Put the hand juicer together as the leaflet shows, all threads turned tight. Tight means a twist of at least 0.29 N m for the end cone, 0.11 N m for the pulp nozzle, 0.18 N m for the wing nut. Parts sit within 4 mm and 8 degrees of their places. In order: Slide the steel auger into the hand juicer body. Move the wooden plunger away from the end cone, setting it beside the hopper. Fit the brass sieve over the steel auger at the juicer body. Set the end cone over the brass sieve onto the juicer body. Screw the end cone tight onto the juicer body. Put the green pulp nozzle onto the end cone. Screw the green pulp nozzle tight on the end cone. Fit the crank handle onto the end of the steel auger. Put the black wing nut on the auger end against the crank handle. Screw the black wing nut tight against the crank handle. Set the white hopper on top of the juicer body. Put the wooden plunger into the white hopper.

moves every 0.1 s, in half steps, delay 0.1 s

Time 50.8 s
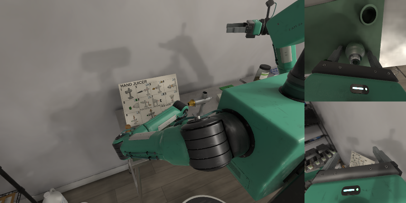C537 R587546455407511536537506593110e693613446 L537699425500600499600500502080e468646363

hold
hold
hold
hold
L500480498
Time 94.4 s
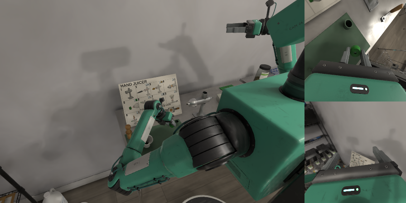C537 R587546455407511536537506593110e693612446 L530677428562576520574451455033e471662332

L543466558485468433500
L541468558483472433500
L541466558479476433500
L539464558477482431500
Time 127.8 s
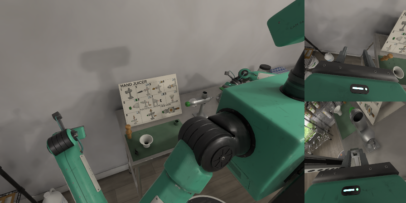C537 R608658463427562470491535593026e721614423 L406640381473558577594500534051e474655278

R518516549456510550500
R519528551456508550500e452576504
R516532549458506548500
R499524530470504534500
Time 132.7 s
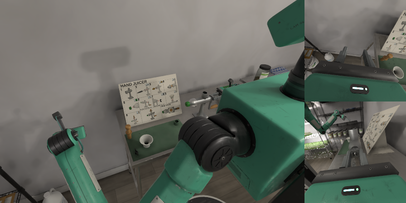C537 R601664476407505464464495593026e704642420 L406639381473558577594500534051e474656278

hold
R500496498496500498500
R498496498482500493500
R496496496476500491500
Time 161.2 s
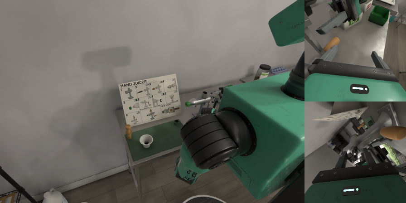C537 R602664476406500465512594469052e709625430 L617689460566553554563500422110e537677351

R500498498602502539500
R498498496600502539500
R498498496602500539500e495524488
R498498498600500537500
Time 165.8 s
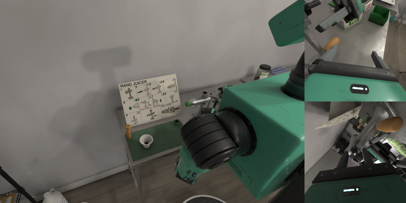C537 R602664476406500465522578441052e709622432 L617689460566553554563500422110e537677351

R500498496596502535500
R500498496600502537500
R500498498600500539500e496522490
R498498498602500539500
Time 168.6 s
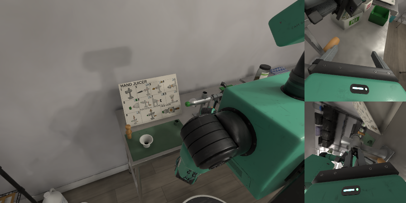C537 R602664476406500465489595530017e708629428 L618689460566553554563500422110e537677351

R496498496398500461500
R496498494398498461500
R496498496398498461500
R496498496406498463500e495474518
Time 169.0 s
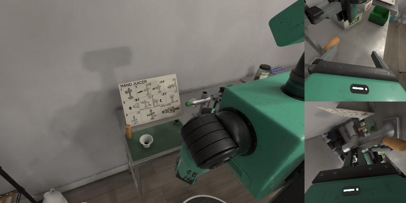C537 R602664476406499466512594467017e709626430 L618689460566553554563500422110e537677351

R496498494439498475500
hold
hold
hold
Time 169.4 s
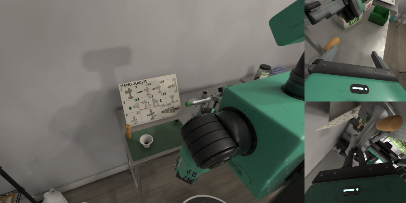C537 R602664476406500466523573435017e709622432 L618689460566553554563500422110e537677351

R498498496500500500500
hold
hold
hold
R498498498500500500500
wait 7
R498498496504500500535
R498498496514500503500
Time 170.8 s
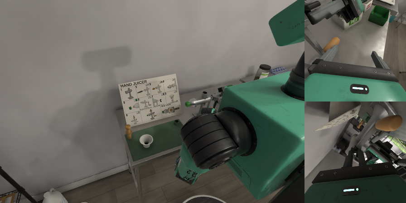C537 R602664476406500466523572435017e708622432 L618689460566553554563500422110e537677351

R498498496547500518500
R498498496580500530500
R498498496596500537500
R498496496600500537500
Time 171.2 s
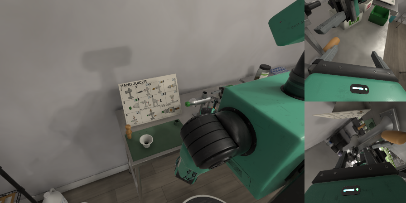C537 R602664476406500465508597477052e708626430 L617689460566553554563500422110e537677351

R500498496602502539500e497522488
R500498498602502539500
R500498498602500539500
R498498498600500539500
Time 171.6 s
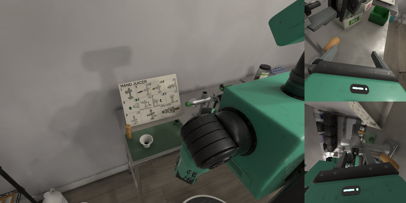C537 R602664476406500465483586548052e708630427 L618689460566553554563500422110e537677351

R498498496600500539500
R498498496602500539500
R500496498602502539500e491524488
R500496498600502539500
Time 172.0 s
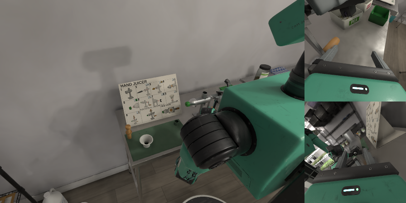C537 R602664476406500465467535588052e707635424 L617689460566553554563500422110e537677351

R498498498600500539500
R498500496602500537460
R500498498602500537460
R500496496596500535470
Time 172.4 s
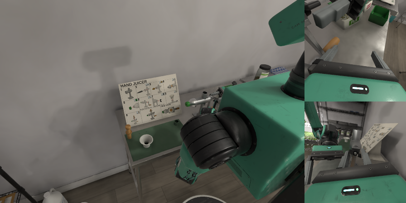C537 R602664476406501465468460586027e705641421 L617689460566553554563500422110e537677351

R500498496563500525500e490516493
R498498496522500509500
R498498496467500488500
R498498496423500472500
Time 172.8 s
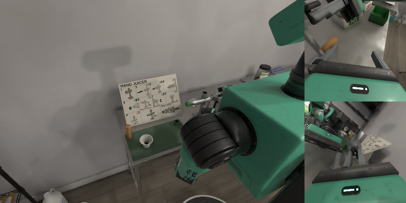C537 R602664476406500465475430567017e704644419 L618689460566553554563500422110e537677351

R498498496402500463500
R498498496398498461500
R498498496398498461500e507468524
R498498496398498459500
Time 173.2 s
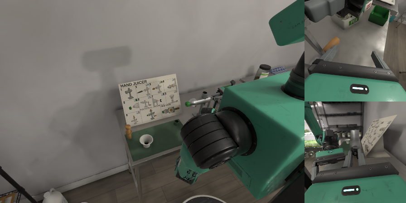C537 R602664476406500465466497594017e706639421 L618689460566553554563500422110e537677351

R498498496398498459500
R498498494398498461500
R498498494398500461500
R498498494400498461500
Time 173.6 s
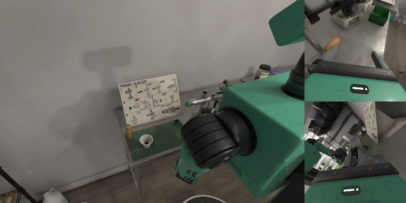C537 R602664476406500466475568568017e708633425 L618689460566553554563500422110e537677351

R498498494398498461500
R496498494398498461500e499472520
R496498496398498459500
R496498496398498459500
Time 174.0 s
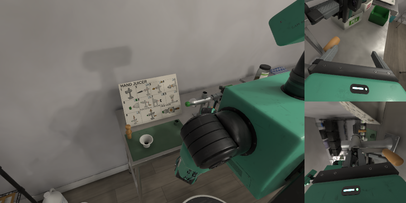C537 R602664476406500466502600494017e708626429 L618689460566553554563500422110e537677351

R496498494398498461500
R496498494404498463500
R496498494439498477500
hold
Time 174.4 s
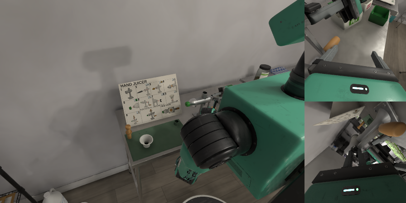C537 R602664476406500465522576439017e708623431 L618689460566553554563500422110e537677351

R498498494496500498500
hold
hold
R496498496506498500535
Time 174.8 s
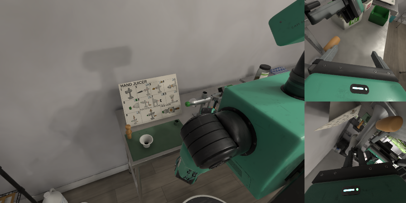C537 R602664476406500466523573435017e709622432 L618689460566553554563500422110e537677351

R496498496514498503500
R498496496545500518500
R500498496580500530500e498516492
R500498498598500537500
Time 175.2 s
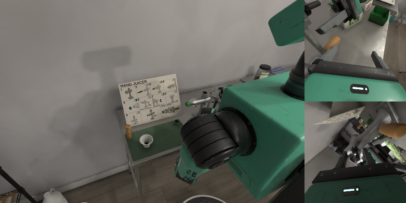C537 R602664476406500465517586453052e708623431 L617689460566553554563500422110e537677351

R498496498600502539500
R498498498602502539500
R500498496602500539500e495524488
R500498498600500539500
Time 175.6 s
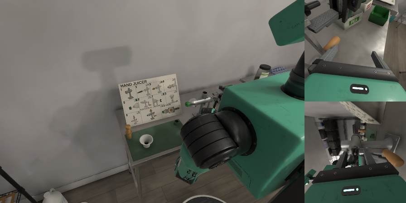C537 R602664476406500465492597523052e708628428 L618689460566553554563500422110e537677351

R500498498600500539500
R498498496600502537500
R498498496600502539500
R500498498602500539500e489526489
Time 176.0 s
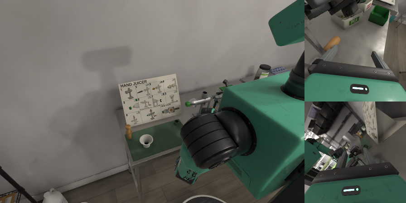C537 R602664475406500465469544584052e707635424 L618689460566553554563500422110e537677351

R500498498600500537500
R498496498600500537500
R498498496600500539460
R500498498602500539460e485528487
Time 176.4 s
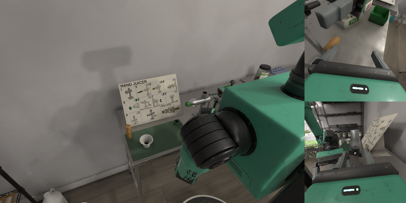C537 R602664476406500465467469589044e705641421 L617689460566553554563500422110e537677351

R500498496594500535463
R500498496563500523500
R498498496529500513500
hold
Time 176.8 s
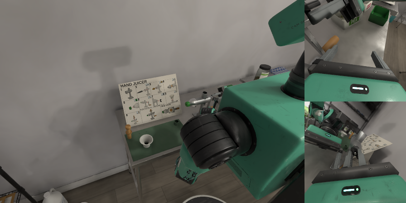C537 R602664476406500465476427564017e704644419 L618689460566553554563500422110e537677351

hold
hold
hold
R498498496461500484500
R498498496420500468500
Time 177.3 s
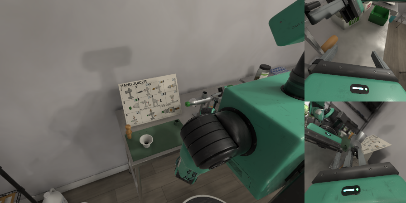C537 R602664476406500465474434571017e704644419 L618689460566553554563500422110e537677351

R498498496398498461500
R498498496398498461500e509466524
R498498496398498461500
R498498496398498459500
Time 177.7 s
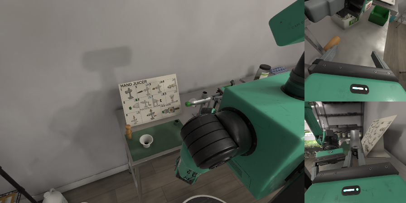C537 R602664476406500465465496594017e706639422 L618689460566553554563500422110e537677351

R498498494398498459500
R498498494398498459500
R498498494398500461500
R498498494398498461500
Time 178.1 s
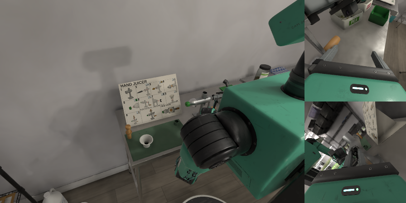C537 R602664476406500465475568569017e708633425 L618689460566553554563500422110e537677351

R498498494396498461500e499472522
R496498496398498461500
R496498494398498461500
R498498494398498459500
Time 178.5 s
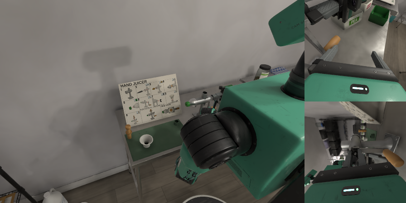C537 R602664476406500466498600504017e708628429 L618689460566553554563500422110e537677351

R496498494398498459500
R496498494404498463500
R498498494439498477500
R498498494478498491500
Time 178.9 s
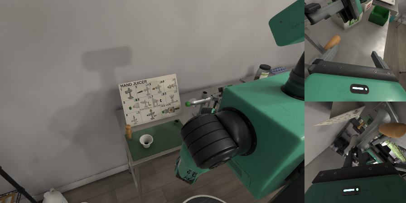C537 R602664476406500466523574437017e709623432 L618689460566553554563500422110e537677351

hold
hold
R496498494504498500535
R496498494512498503500
R498498496545500516500
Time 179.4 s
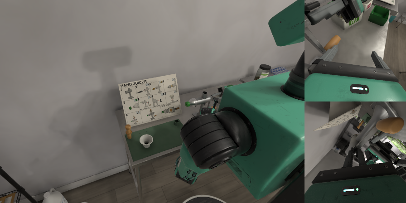C537 R602664476406500466523573436022e709622432 L617689460566553554563500422110e537677351

R500496498580500530500e496514494
R500496498598500537500
R500498498600500539500
R498500498600500539500
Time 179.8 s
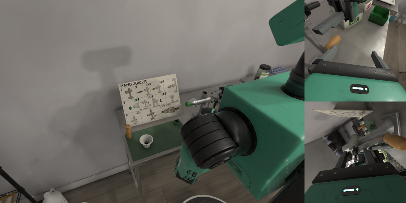C537 R602664475406500465505599487052e708626429 L617689460566553554563500422110e537677351

R498498498600502539500
R498496498602502539500e495524488
R500498496602500539500
R500496498600500539500
